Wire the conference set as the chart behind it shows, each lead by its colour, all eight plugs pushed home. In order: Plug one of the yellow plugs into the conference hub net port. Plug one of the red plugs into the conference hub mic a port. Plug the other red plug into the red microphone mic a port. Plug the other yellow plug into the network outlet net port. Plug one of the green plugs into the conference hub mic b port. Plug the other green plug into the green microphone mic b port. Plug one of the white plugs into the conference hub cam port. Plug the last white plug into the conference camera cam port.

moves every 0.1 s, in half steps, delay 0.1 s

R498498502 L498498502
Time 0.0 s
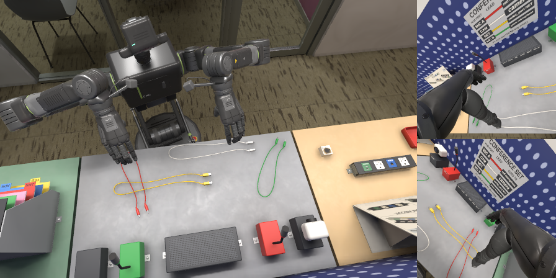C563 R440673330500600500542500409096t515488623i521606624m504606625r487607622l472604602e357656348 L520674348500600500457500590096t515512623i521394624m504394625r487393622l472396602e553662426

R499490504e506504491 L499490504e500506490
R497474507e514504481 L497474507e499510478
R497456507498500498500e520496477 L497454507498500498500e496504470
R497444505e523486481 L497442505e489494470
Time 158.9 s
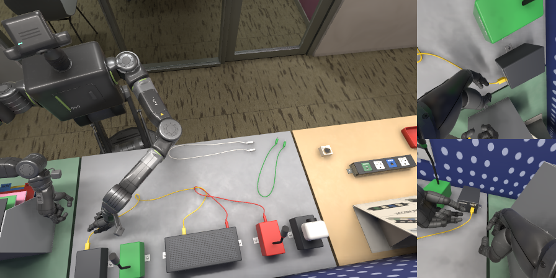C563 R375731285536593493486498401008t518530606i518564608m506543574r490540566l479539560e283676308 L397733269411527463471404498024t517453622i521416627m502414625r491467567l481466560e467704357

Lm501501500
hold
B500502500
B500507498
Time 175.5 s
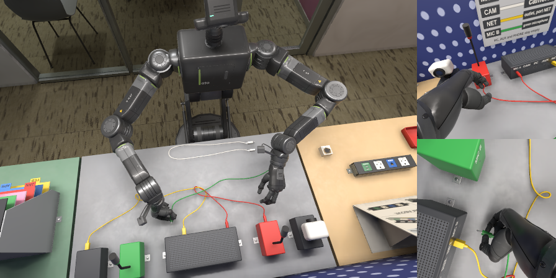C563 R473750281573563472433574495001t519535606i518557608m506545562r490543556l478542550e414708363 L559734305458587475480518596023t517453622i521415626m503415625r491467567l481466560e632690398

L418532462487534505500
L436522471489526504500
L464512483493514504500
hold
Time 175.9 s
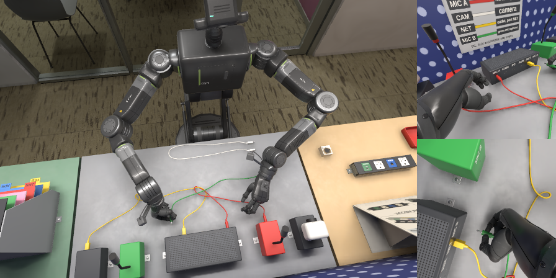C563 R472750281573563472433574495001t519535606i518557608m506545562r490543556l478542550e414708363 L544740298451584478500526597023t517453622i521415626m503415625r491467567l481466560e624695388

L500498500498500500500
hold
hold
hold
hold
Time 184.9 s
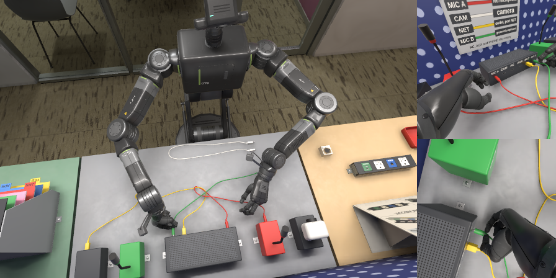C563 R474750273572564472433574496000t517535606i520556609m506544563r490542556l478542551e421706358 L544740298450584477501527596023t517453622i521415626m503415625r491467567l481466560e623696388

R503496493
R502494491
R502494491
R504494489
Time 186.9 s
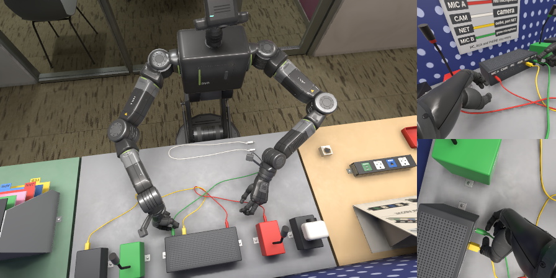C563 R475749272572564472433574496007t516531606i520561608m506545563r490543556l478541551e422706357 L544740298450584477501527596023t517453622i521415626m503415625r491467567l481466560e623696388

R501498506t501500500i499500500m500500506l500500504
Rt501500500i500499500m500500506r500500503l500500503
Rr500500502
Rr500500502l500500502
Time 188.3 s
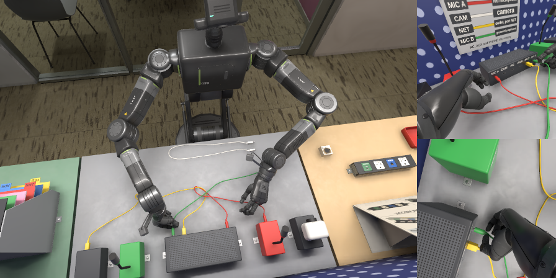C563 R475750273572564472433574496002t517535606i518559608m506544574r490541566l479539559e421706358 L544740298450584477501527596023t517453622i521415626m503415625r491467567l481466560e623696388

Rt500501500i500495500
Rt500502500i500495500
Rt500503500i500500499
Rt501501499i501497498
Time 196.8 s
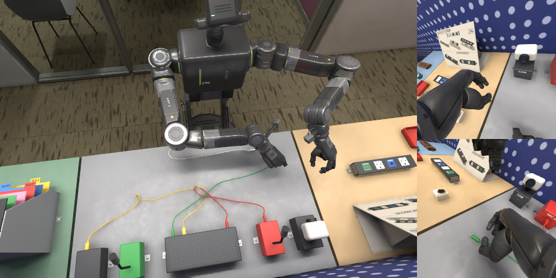C563 R588744349531591526564500423009t518530606i518564608m507543574r490540566l479539559e477699351 L612713330485596479419500559023t517453622i521415626m503415625r491467567l481466560e644678420

hold
R498506502
hold
hold
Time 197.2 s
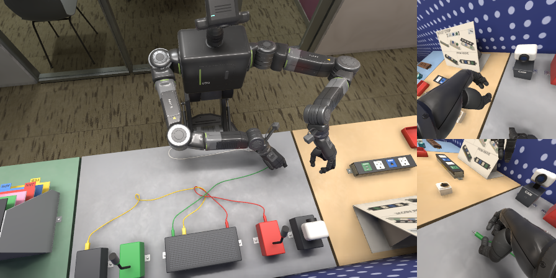C563 R589751350530592526566500425009t518530606i518564608m507543574r490540566l479539559e478703352 L612713330485596479419500559023t517453622i521415626m503415625r491467567l481466560e644677420

L498498502
hold
R496496501 L497498503
hold
hold
L496496501
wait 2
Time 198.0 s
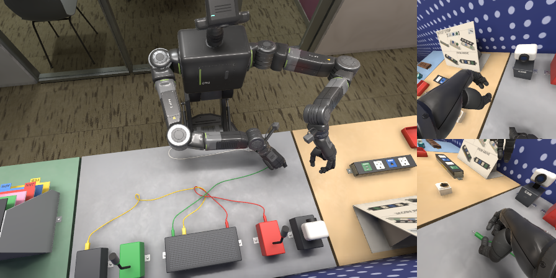C563 R589751350530592526566500425009t518530606i518564608m507543574r490540566l479539559e478703352 L612713330485596479419500559023t517453622i521415626m503415625r491467567l481466560e644678420

R504506507500514500500
R509514512500526500500
R514518517500534500500
R513518514500534498500
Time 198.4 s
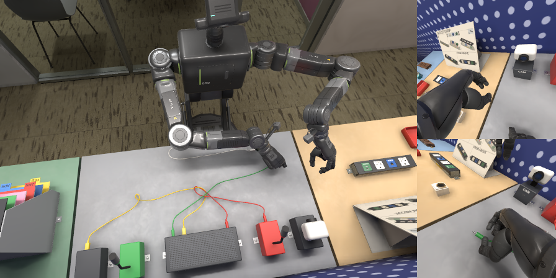C563 R590752350532592524559500420009t518530606i518564608m507543574r490540566l479539559e479704353 L612713330485596479419500559023t517453622i521415626m503415625r491467567l481466560e644677420

R508524510500522498500
R501530506
R498526500500502500500
R498518500
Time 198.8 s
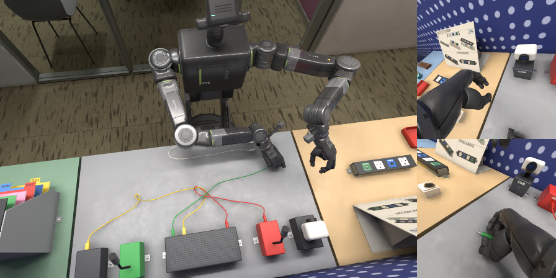C563 R592757352536591519546500411008t518530606i518564608m507543574r490540566l479539559e483709356 L612713330485596479419500559023t517453622i521415626m503415625r491467567l481466560e644677420

hold
hold
hold
hold
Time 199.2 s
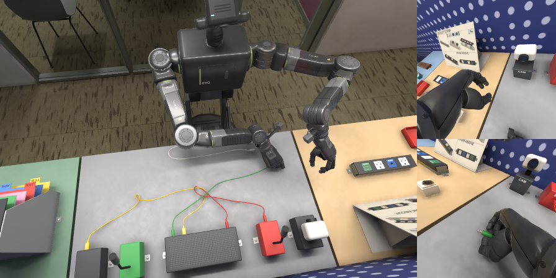C563 R592759352537591519546500411008t518530606i518564607m507543574r490540566l479539559e483710356 L612713330485596479419500559023t517453622i521415626m503415625r491467567l481466560e644677420

Rt500504501i501496501 L498498502
hold
Ri500495500
Rt499502500i500495500
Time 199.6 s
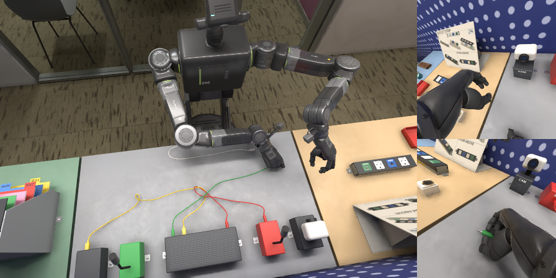C563 R592759352537591519546500411004t518533606i519560608m507543574r490540566l479539559e483710356 L612713330485596479419500559023t517453622i521415626m503415625r491467567l481466560e644678420

Rt499502500i500495500
Rt499499499i500499499
Rt500503497i501496497m500500498r500501498l500500499
Rt500508496i501493496m500500497r500500497l500500497
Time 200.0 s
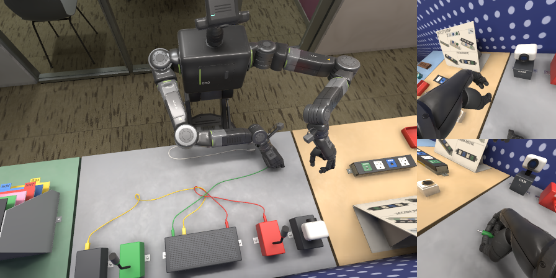C563 R592759352537591519546499411002t518534606i518557607m507543574r490540566l479539559e483710356 L612713330485596479419500559023t517453622i521415626m503415625r491467567l481466560e644678420

R496504501t501509496i502492496m500500497
Rt501510496i502491496m500500497r500500497l501500497
Rm500500497r500500497
Rm500500497r500500497l501501498
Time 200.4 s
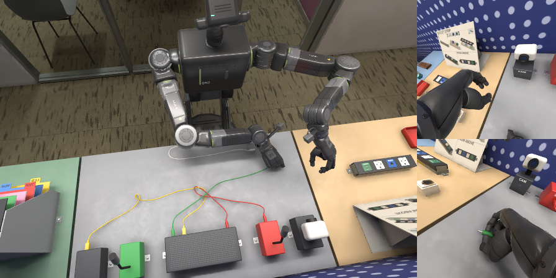C563 R592759352537591518546499411000t519535605i520556607m507543570r490540563l479539556e483710356 L612713330485596479419500559023t517453622i521415626m503415625r491467567l481466560e644678420

Rm500500497r500500497l500501498
hold
Rt500509496m500500497r500501497l500500498
hold
Rm500500497r500501498l500501498
hold
Rm500501498r500501499
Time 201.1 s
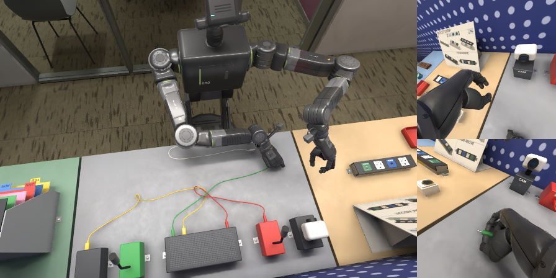C563 R592759352537591518546499411000t519535605i520556607m507543564r490541558l479540552e483710356 L612713330485596479419500559023t517453622i521415626m503415625r491467567l481466560e644678420

hold
R498496502
R498488502m500501500r499501499l500501499
R498472502
R492454500500502500500t501506498i500494497
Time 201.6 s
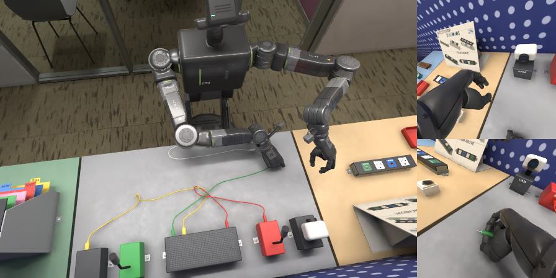C563 R592758352536591519546500411000t518535605i520556607m507545563r490542556l478542551e484710356 L612713330485596479419500559023t517453622i521415626m503415625r491467567l481466560e644678420

R470444494503508497500t501503499i499496499m500500499r500501499
R444446485507516496500e453490481
R415456477513526493500i500496498
R398464473517532492500t501505498i501495497
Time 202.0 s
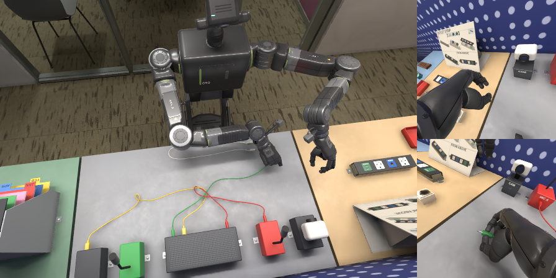C563 R585749350539590519539502408001t518535606i518557608m507545562r490543556l478542550e479706353 L612713330485596479419500559023t517453622i521415626m503415625r491467567l481466560e644677420

R389470470519536492500t501506497i501494496
R389472470519536492500t501507496i501493496
R389472470519536492500t501508496i502492496
R389472470517534492500t501509496i502491495
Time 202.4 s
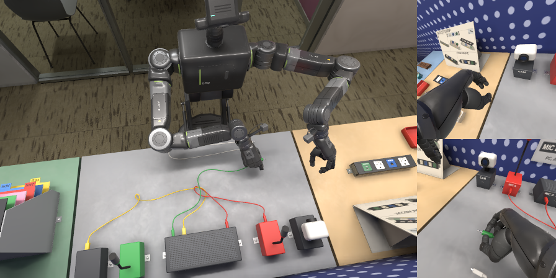C563 R567743345548586519519510402001t519535606i519556607m507545562r490543556l478542550e460707350 L612713330485596479419500559023t517453622i521415626m503415625r491467567l481466560e644678420

R387472471517534492500t501510496
R387472471519536492500t501511495i501490494
R387472469519536492500
R389474468519536492500 L494498499
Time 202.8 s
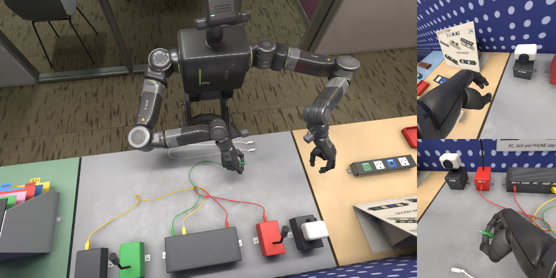C563 R543737338558580515494523403000t519535606i519556607m507545562r490543556l478542550e441707351 L612713330485596479419500559023t517453622i521415626m503415625r491467567l481466560e644678420

R390482464519534492500 L474504493498506500500
R389492460519534492500 L448510485494514501500
R390502454517534492500 L419518474492522502500
R392506452517534492500t501507497i501493497 L401522468491524504500
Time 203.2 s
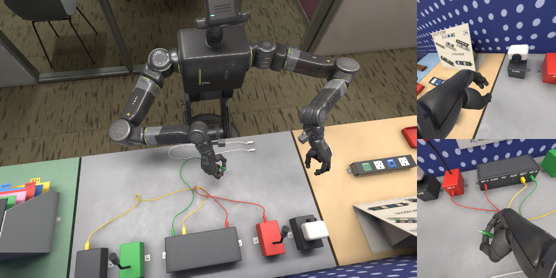C563 R522734330565575510473535410000t519535606i519556607m507545562r490543556l478542550e423705357 L606715328483596477423501564023t517453622i521415626m503415625r491467567l481466560e643678418

R395510449517534492500t501504498i501495498 L392524466491526504500
R397512448517534492500 L392526466489528504500e474508446
R395512451515534495500 L392526466488528502500
R395512451515532495500t500505498 L394524465488528502500
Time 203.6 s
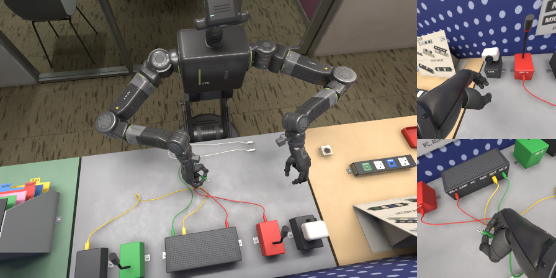C563 R502737319571571503456547424001t519535606i519556608m507545562r490543556l478542550e408705365 L585720321476594475436504577023t517453622i521415626m503415625r491467567l481466560e639680407

R395510451515534493500 L392524464489528504500
R395512451517534492500 L394524463489528504500
R397510450517534492500 L392526464489528504500
R397512448517534492500 L394526463488528502500
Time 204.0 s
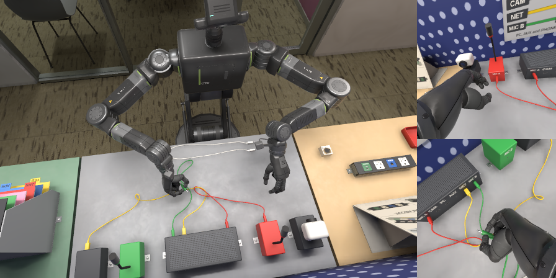C563 R482739309574567494443557441001t519535606i519556608m507545562r490543556l478542550e399703373 L564725313469591474451509587023t517453622i521415626m503415625r491467567l481466560e632683396

R399512450515534493500 L396526465488528502500
R397512450515534493500 L396526465489528504500
R398510452515532493500 L396524465489528504500e443522451
R400510452517532492500 L396524465489528504500e439520454
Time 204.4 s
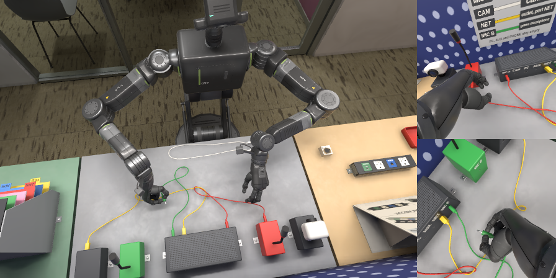C563 R462742298575565484435566462001t519535606i519556608m507545562r490543556l478542550e394701378 L542731305462589474468514594023t517453622i521415626m503415625r491467567l481466560e622689385

R399510450517534492500 L396524465488528502500
R401510447515534493500 L396526463489528504500
R407514446515532495500 L396526463489528504500
R418518442513530495500 L398526464489526504500
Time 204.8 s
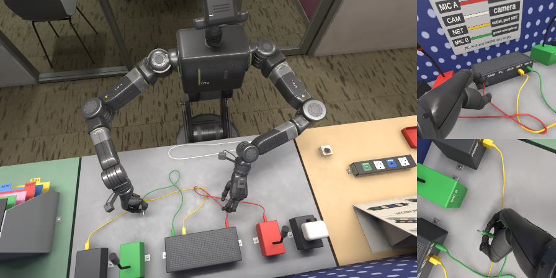C563 R442744287574563475433572484001t519535606i519556608m507545562r490543556l478542550e394700378 L521736298456586476487520597023t517453622i521415626m503415625r491467567l481466560e609693376

R450526439509520496500 L412520470488522502500
R482530446504510499500t501506498i501494497m500500501 L433516475490518502500
R503520467t501507497i501493496 L465506487
Rt501508496i501492495 L489500496498504502500
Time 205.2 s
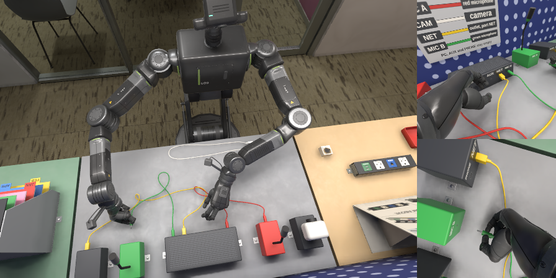C563 R433750276572563470434575497001t519535606i519556608m507545562r490543556l478542550e401702371 L504740292451584477501526596023t517453622i521415626m503415625r491467567l481466560e596697370

Rt501507497i502493496
Rt501505499i501495498
hold
Ri500495497
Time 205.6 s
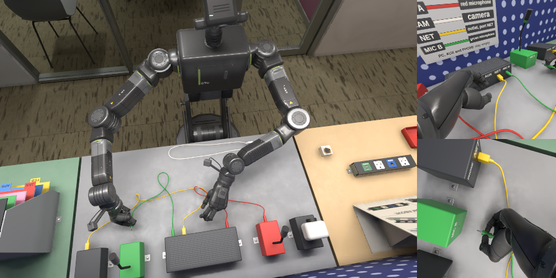C563 R433750275572563470433574496001t519535607i519556608m507545563r490543556l478542550e402702369 L504740292450584478501526596023t517453622i521415626m503415625r491467567l481466560e594698370

Rt500505498
R506496501 L504498501
L506498501
hold
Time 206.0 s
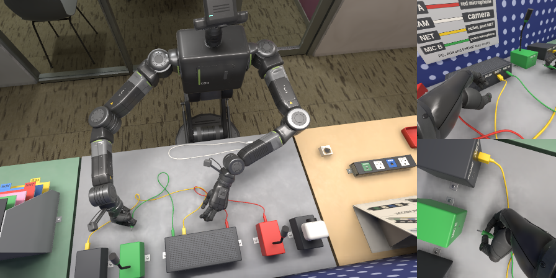C563 R433750275572563470433574496001t519535607i519556608m507545563r490543556l478542550e403702369 L504740292450584478501526596023t517453622i521415626m503415625r491467567l481466560e594698370

hold
hold
R504496491498496498500
R506496478496494499500
R508496470494492499500
